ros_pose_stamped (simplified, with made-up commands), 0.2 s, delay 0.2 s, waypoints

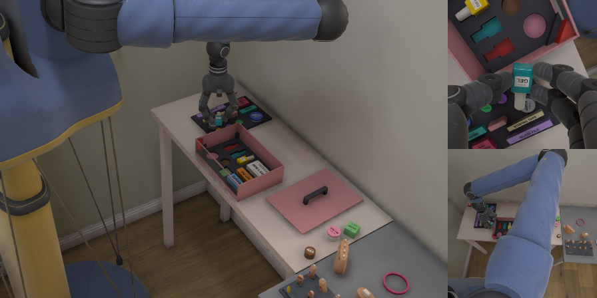R 577 -89 134, -1 -7 -100, -76 65 -4, 20, tips 0 -22 177, 15 21 178, -15 20 178. Camera -454 -1245 1325, 51 56 -65, 76 -65 4
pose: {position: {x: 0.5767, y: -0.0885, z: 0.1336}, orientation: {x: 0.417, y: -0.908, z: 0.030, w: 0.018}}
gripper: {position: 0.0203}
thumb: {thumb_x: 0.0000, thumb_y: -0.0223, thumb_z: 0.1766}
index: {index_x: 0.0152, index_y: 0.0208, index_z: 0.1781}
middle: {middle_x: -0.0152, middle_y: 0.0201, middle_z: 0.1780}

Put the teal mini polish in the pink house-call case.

pose: {position: {x: 0.5857, y: -0.1550, z: 0.1133}, orientation: {x: 0.109, y: -0.993, z: 0.046, w: 0.013}}
gripper: {position: 0.0060}
thumb: {thumb_x: 0.0000, thumb_y: -0.0123, thumb_z: 0.1731}
index: {index_x: 0.0152, index_y: 0.0133, index_z: 0.1755}
middle: {middle_x: -0.0152, middle_y: 0.0127, middle_z: 0.1755}
